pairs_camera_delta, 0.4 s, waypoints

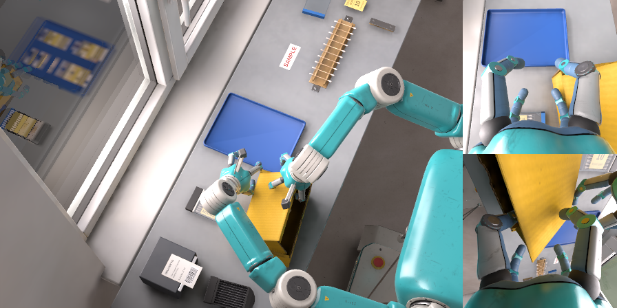R 153 67 1774, -13 21 97, -36 -92 15, 76, tips 0 -44 123, 46 0 123, 0 46 123, -47 0 123. L 38 42 1844, 33 -30 90, 84 -34 -42, 65, tips 0 40 123, 39 0 123, 0 -39 123, -39 0 123. Base. Camera 1808, -3 -40 -92

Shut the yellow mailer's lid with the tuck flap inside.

R: position x=+4 y=+3 z=+3 rotation rx=+1.6 ry=-3.4 rz=+0.3 grip=+1 thumb thumb_x=+0 thumb_y=-1 thumb_z=+1 index index_x=+0 index_y=+0 index_z=+0 middle middle_x=+0 middle_y=+1 middle_z=+0 ring ring_x=-1 ring_y=+0 ring_z=+0 | L: position x=+0 y=-1 z=+0 rotation rx=+0.0 ry=+0.3 rz=+0.5 grip=+1 thumb thumb_x=+0 thumb_y=+0 thumb_z=+0 index index_x=+0 index_y=+0 index_z=+0 middle middle_x=+0 middle_y=+0 middle_z=+0 ring ring_x=-3 ring_y=+0 ring_z=+1 | base forward=+0 left=+0 turn_left=+0.0
